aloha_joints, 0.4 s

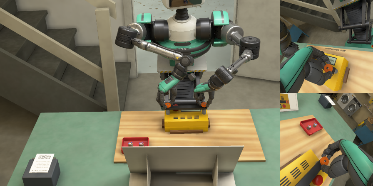R joints 118 16 -109 87 84 -105 135, 534 -81 129, 1 1 -100, 35 -94 -1, 17, tips 12 30 124, 25 62 125, 6 63 125, -10 43 56, -22 42 51. L joints 101 24 -89 57 129 -98 -96, 536 87 131, 0 -2 -100, 69 73 -1, 17, tips 15 -30 124, 23 -62 125, 5 -62 126, -10 -43 56, -22 -42 50. Torso joints 234. Base. Camera 2077 -64 1151, -85 -8 -53, -6 100 -6
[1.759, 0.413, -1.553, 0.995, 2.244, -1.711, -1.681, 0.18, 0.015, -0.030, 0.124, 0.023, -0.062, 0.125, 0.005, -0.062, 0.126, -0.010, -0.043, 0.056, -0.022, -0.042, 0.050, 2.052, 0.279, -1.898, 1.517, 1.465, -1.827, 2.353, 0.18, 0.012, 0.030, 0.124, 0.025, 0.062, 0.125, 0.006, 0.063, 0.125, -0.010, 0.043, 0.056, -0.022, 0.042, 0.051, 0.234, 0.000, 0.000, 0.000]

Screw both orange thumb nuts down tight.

[1.770, 0.506, -1.555, 1.129, 2.244, -1.564, -1.462, 0.18, 0.015, -0.029, 0.124, 0.024, -0.063, 0.125, 0.005, -0.064, 0.126, -0.010, -0.043, 0.055, -0.021, -0.042, 0.051, 2.098, 0.274, -1.943, 1.534, 1.498, -1.780, 2.341, 0.18, 0.012, 0.029, 0.124, 0.025, 0.063, 0.125, 0.006, 0.064, 0.125, -0.011, 0.042, 0.056, -0.021, 0.041, 0.051, 0.232, 0.000, 0.000, 0.000]
